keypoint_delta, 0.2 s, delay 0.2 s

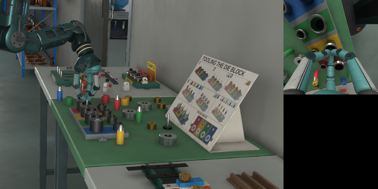R -175 405 1625, 1 100 -1, -81 2 59, 2, tips 0 -9 152, 8 5 152, -8 5 152. Base. Camera 1296, 1 23 97, 100 -6 0

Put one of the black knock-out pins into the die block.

R500510500504499498497499503t500514493i482489488m518489488 B500500500
